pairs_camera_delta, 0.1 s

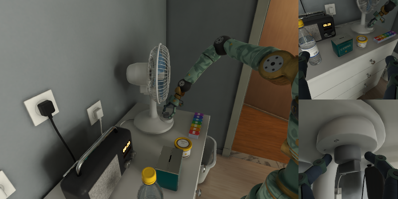R 88 77 837, -51 86 9, 52 39 -76, 38, tips 0 -24 96, 0 24 97. L 266 149 275, -57 -14 81, 81 -23 54, 83, tips 0 50 96, 0 -49 97. Camera 521, -5 -88 -48

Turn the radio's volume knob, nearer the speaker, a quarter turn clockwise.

R: position x=+0 y=+0 z=+0 grip=+4 thumb thumb_x=+0 thumb_y=-2 thumb_z=+0 index index_x=+0 index_y=+2 index_z=+0 | L: position x=+0 y=+0 z=+0
